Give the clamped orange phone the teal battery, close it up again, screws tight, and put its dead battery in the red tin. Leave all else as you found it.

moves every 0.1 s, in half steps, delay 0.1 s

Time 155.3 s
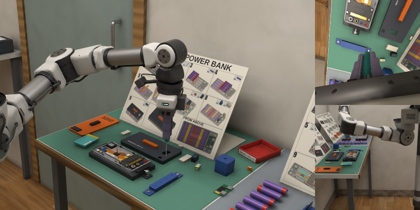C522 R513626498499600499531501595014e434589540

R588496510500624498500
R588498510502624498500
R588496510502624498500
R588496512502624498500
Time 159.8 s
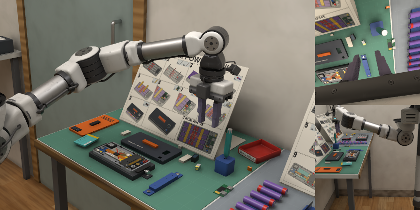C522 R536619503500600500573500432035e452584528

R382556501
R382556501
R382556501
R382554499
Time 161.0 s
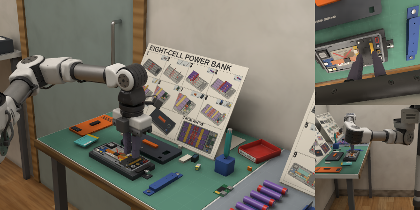C522 R487644503500600500573500432022e408598548

R500528502
R500524502
R500508500
hold
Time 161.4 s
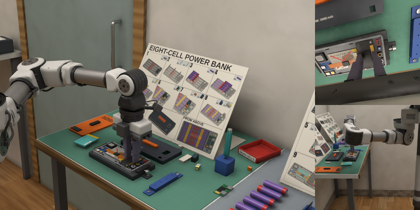C522 R487648503500600500573500432022e408600548

hold
hold
R500500500500500500478
hold
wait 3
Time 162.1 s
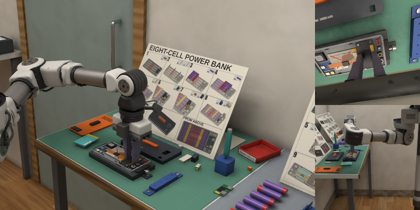C522 R487648503500600500573500432014e408600548

hold
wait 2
R500492500
R500484502
R500468510
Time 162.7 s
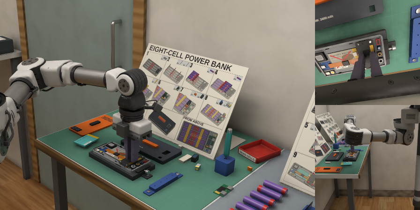C522 R487647503500600500573500432013e408600548

R497460524
R489470562
R486488601e440486499
R483500623e434478495
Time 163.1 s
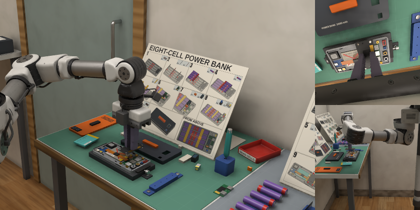C522 R485641512500600499573500432013e405597548

R483500625e442486496
R481500625e456506498
R481502625e468508499
R481506621e476510499
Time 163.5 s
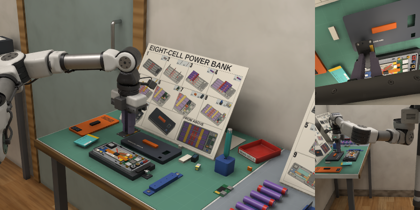C522 R481641540500600499573499432013e392596547

R483514611
R489536582
R494556550
R499554520
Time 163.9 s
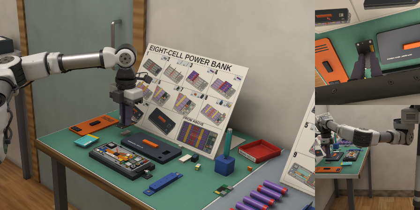C522 R479646557500600499573499432013e389599547

R502538506
R502518498
hold
hold
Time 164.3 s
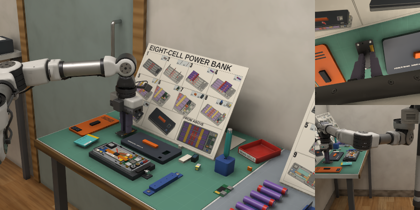C522 R479653558500600500573500432013e389603548

R500500500
hold
hold
hold
R500500500500500500510
R500500500500500500509
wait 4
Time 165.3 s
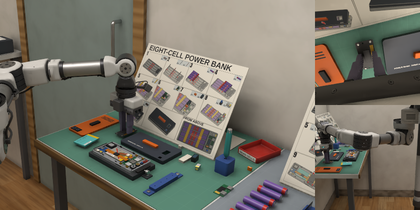C522 R479653558500600500573500432022e389603548

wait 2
R498472494
R499446482
R496444444
R492464404
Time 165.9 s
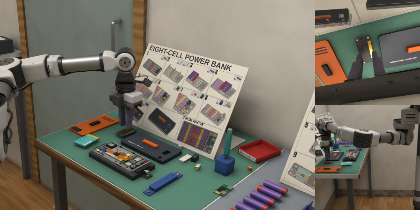C522 R479646556500600500573500432022e389600547

R489484377
R489494371
R490500367
R489502371
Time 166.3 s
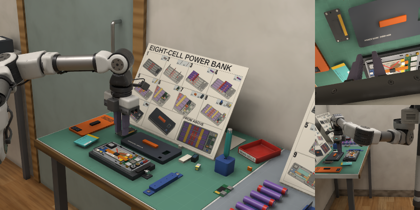C522 R477643532500600500573500432022e388596547

R490508394
R493514422
R496512456
hold
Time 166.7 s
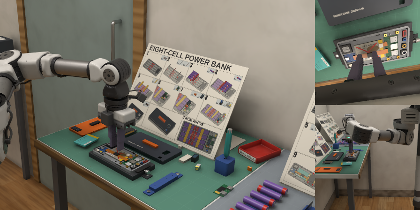C522 R475644512500600500573500432022e391594547

hold
hold
R502516500
R502528498
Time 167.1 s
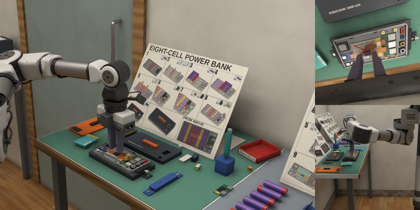C522 R475645511500600500573500432022e392595547

R500524498
R500508500
hold
hold
hold
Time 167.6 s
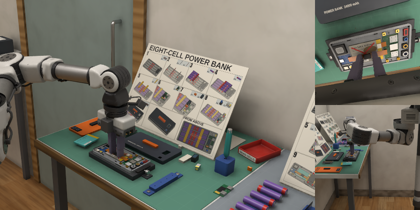C522 R475648511500600500573500432022e392596547

R500500500500500500478
hold
hold
hold
hold
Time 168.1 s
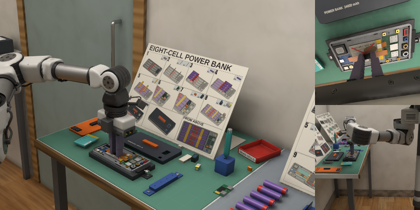C522 R475648511500600500573500432015e392596547

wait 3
R500492500
R500484502
R498472508
R493468522
R484476557
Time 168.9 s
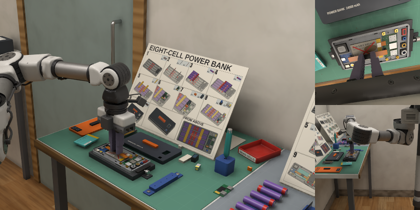C522 R475645512500600500573500432015e391595547

R474490593
R469498613
R469502617
R469510611
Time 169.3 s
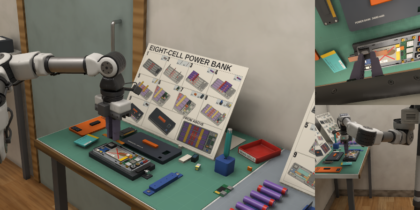C522 R470642528500600499573499432015e382597546

R472520601
R479540571
R488554540
R497552514
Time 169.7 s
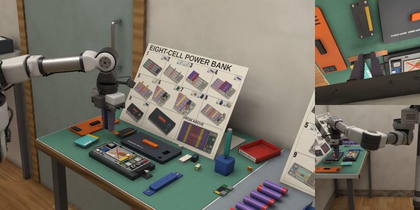C522 R465646548500600499573499432015e375602545

R500536504
R500518500
hold
hold
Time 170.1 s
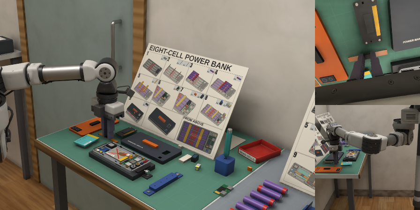C522 R464654549500600499573500432015e374605545

R500502500
R500504500
hold
hold
R500502500
R500502500500500502510
R500502500500500502508
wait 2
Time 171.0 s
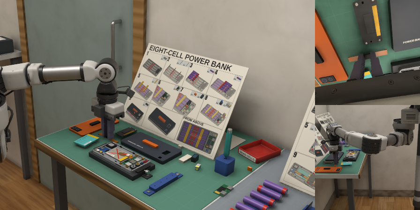C522 R464654549499600499573500432015e374605545

hold
hold
hold
hold
R502472496
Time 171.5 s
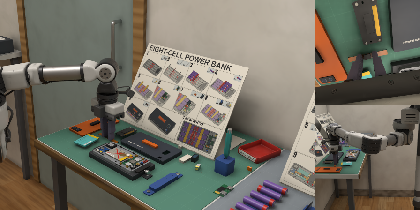C522 R464655549499600499573500432023e374605545

R507446486
R522438457
R537452425
R550472400
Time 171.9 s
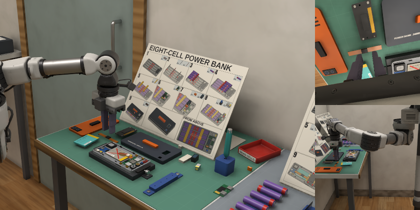C522 R466646546499600499573500432023e377601545

R553490388500500500493
R555498384
R555502388
R546508408
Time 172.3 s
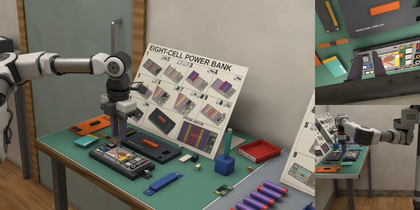C522 R476643524499600500573501432023e390596547

R533514433
R517510465
R507504486
hold
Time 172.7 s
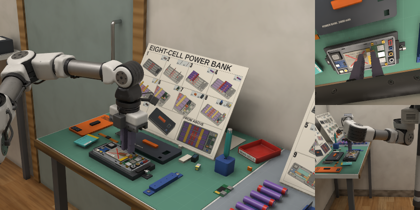C522 R484644510499600500573501432016e402594547

hold
hold
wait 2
R500516500498500500500
R498528502
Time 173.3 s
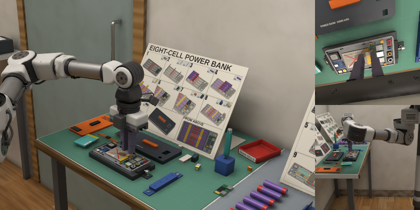C522 R484645510499600500573500432016e402594547

R498524502
hold
hold
hold
R500500500500500500484
